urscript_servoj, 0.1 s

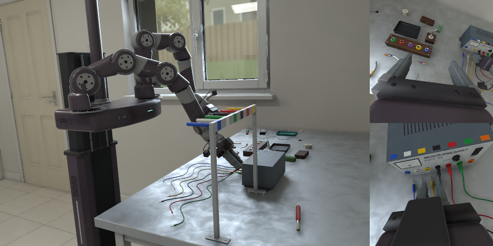R joints -49 67 29 58 77 -34 -37, 517 154 839, 72 0 -69, 1 -100 1, 22. L joints 58 -3 84 92 123 48 10, 354 397 960, 79 8 -61, 13 -99 3, 94. Torso joints 788. Base. Camera 958 -1003 1243, -50 85 -18, 86 50 -6
servoj([-0.8557, 1.1697, 0.5073, 1.0088, 1.3494, -0.5888, -0.6468]) # right
rq_move(194) # right
servoj([1.0130, -0.0567, 1.4646, 1.6092, 2.1504, 0.8439, 0.1716]) # left
rq_move(0) # left
set_torso([0.788])
set_base([0.000, 0.000, 0.0000])

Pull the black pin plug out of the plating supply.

servoj([-0.8373, 1.0759, 0.5448, 1.0767, 1.3178, -0.5849, -0.6259]) # right
servoj([1.0125, -0.0580, 1.4645, 1.6103, 2.1511, 0.8435, 0.1715]) # left
set_base([0.000, 0.000, -0.0004])
